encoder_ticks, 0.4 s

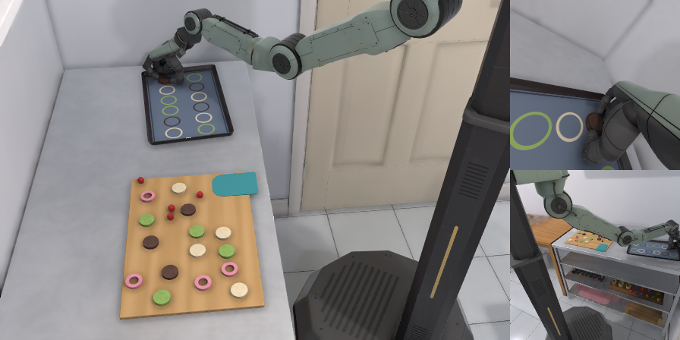R joints 12 48 47 12 -58 -19, 861 -108 802, 2 0 -100, 100 8 2, 25, tips 22 26 129, 22 87 130, 8 53 87, -14 49 77. Torso joints 571. Base. Camera -112 1126 1796, 35 -66 -67, -89 -46 0
2183,2590,2580,2184,1391,1828,25,22,26,129,22,87,130,8,53,87,-14,49,77,571,0,0,2048

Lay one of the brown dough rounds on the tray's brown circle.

2183,2588,2609,2182,1364,1831,26,22,25,129,22,88,130,8,53,90,-14,49,80,571,0,0,2048
